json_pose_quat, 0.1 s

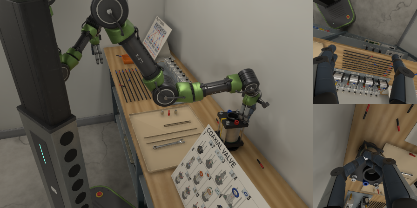R 522 -606 1048, -1 0 -100, -98 17 1, 0, tips 0 -9 145, 12 5 147, -12 9 148. L 414 319 1136, 0 0 -100, 42 91 0, 126, tips 0 75 145, 12 -74 147, -12 -74 147. Base. Camera -517 -900 1780, 65 52 -55, 63 -78 1
{"right": {"position": [0.522, -0.606, 1.048], "rotation": [0.004, 0.643, -0.766, -0.006], "gripper": 0.000, "thumb": [0.000, -0.009, 0.145], "index": [0.012, 0.005, 0.147], "middle": [-0.012, 0.009, 0.148]}, "left": {"position": [0.414, 0.319, 1.136], "rotation": [0.000, 0.216, 0.976, 0.000], "gripper": 0.126, "thumb": [0.000, 0.075, 0.145], "index": [0.012, -0.074, 0.147], "middle": [-0.012, -0.074, 0.147]}, "base": [0.000, 0.000, 0.000]}

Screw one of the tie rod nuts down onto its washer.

{"right": {"position": [0.525, -0.601, 1.054], "rotation": [0.000, 0.848, -0.530, -0.002], "gripper": 0.001, "thumb": [0.000, -0.010, 0.145], "index": [0.012, 0.009, 0.146], "middle": [-0.012, 0.007, 0.145]}}
